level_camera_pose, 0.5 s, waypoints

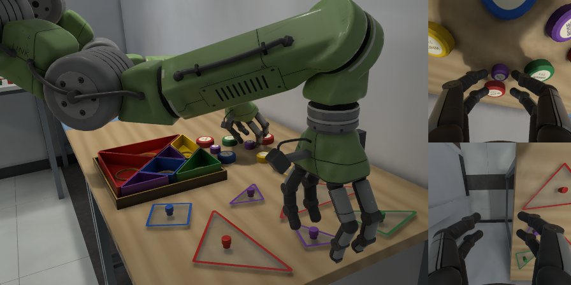R 134 309 443, 0 100 0, -46 0 89, 64, tips 18 -40 147, 18 40 147, -18 40 147, -18 -40 147. L 90 412 1083, 27 90 35, -78 0 62, 39, tips 18 28 147, 18 -28 147, -18 -27 146, -18 28 146. Base. Camera 444, -2 36 93, 100 5 0
R534577361500600500454500589064t500500500i500500500m500500500r500500500 L522603521527590535422500562039t500500500i500500500m500500500r500500500 B500500500

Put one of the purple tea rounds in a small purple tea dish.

R534577361500600500454500589065 L523604521527590535422500562030t500496500i500502500m500502500r500498500
